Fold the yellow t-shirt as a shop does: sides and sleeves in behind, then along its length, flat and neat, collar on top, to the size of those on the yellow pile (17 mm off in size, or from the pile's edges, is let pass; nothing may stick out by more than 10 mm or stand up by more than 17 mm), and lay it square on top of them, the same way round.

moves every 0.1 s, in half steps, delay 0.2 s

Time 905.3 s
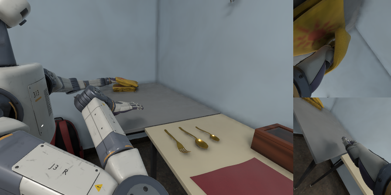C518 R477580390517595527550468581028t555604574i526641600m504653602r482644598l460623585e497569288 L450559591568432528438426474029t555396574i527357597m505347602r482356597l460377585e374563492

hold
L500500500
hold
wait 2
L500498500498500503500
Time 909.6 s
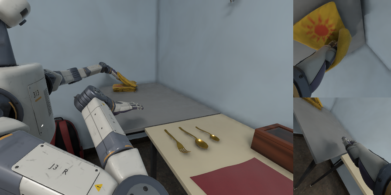C518 R477580390517595527550468581028t555604574i526641600m504653602r482644598l460623585e497569288 L454556594590480538481402492029t555396574i527357597m505347602r482356597l460377585e378546496

hold
hold
hold
hold
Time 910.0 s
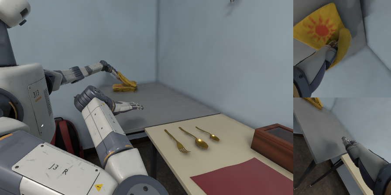C518 R477580390517595527550468581028t555604574i526641600m504653602r482644598l460623585e497569288 L454556595591485538486401494029t555396574i527357597m505347602r482356597l460377585e381545496

hold
L494500498
L490500497
L487500498501500498500
L487500498
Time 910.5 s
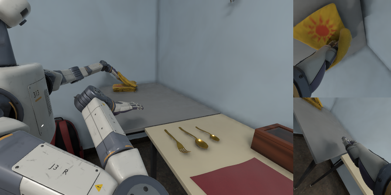C518 R477580390517595527550468581028t555604574i526641600m504653602r482644598l460623585e497569288 L453556595591485538486401494029t555396574i527357597m505347602r482356597l460377585e379545496

L485502496501500498500
L485500496
L487500498501500498500
L487498498502500497500
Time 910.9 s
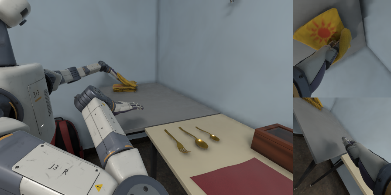C518 R477580390516595527550468581028t555604574i526641600m504653602r482644598l460623585e497569288 L451556594591483538485401494029t555396574i527357597m505347602r482356597l460377585e376545496

L487500498
L487500498500500497500
L487500498
L487500498501500498500
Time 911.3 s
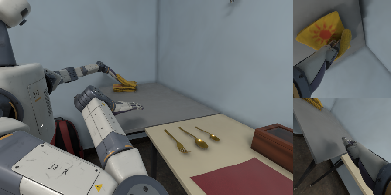C518 R477580390517595527550468581028t555604574i526641600m504653602r482644598l460623585e497569288 L448556594591481538483402493029t555396574i527357597m505347602r482356597l460377585e372545495

L485500496
L485500496501500498500
L487500498
L487500498501500498500
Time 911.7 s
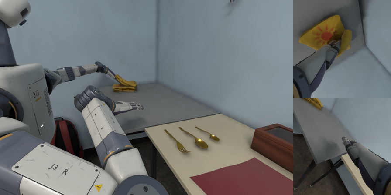C518 R477580390517595527550468581028t555604574i526641600m504653602r482644598l460623585e497569288 L444556593590480538481402492029t555396574i527357597m505347602r482356597l460377585e367543495

L487500498501500496500
L487500498
L487502498
L487500498501502498500
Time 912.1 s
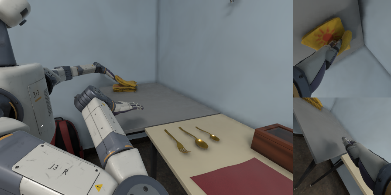C518 R477580390517595527550468581028t555604574i526641600m504653602r482644598l460623585e497569288 L442556592590478538479403491029t555396574i527357597m505347602r482356597l460377585e364542494

L491500498
hold
L500500500
hold
